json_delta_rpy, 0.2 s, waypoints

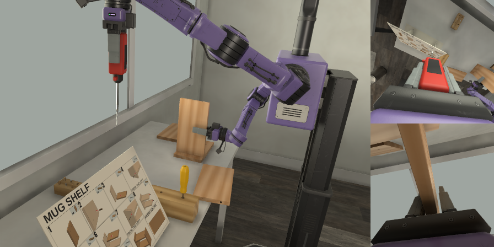R 460 -99 921, 100 -3 2, 3 100 -1, 34. L 530 550 1334, 0 1 -100, 26 -96 0, 46. Base. Camera 104 1284 1458, 27 -90 -34, -95 -31 7

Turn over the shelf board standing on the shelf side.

{"right": {"position": {"x": 13.1, "y": -0.9, "z": 0.9}, "rotation": {"roll": 0.0, "pitch": 0.2, "yaw": 0.2}}, "left": {"position": {"x": -0.4, "y": -0.5, "z": 0.8}, "grip": 0.38}}
